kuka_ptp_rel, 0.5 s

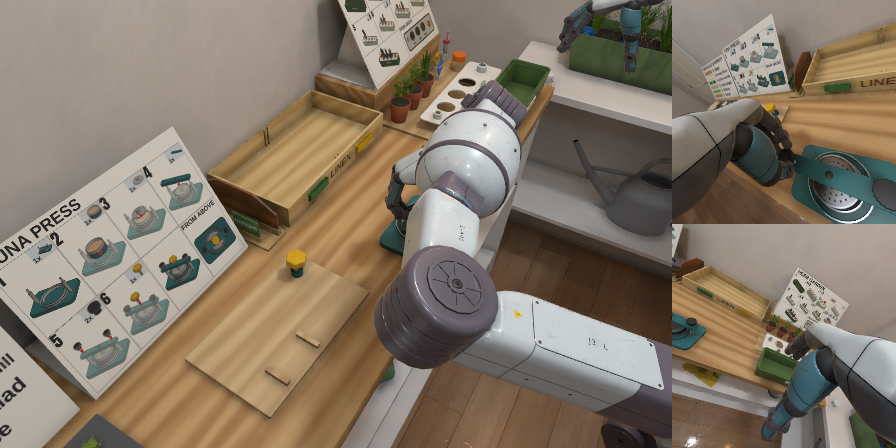R joints 147 69 -63 118 91 -104 47, 588 -337 1226, 0 0 -100, 100 0 0, 119, tips 21 -14 152, 30 130 154, 6 130 155. L joints 150 36 -98 112 80 -110 121, 712 123 1029, -1 0 -100, -62 -79 1, 20, tips 21 -37 153, 34 -78 154, 9 -77 154. Torso joints 280. Camera 316 822 1756, 47 -54 -70, -76 -65 0

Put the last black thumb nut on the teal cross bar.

L: PTP_REL {A1 -0.69, A2 0.13, A3 -0.21, A4 0.43, A5 -0.59, A6 0.29, A7 0.48}
L: GRIP(4.7)
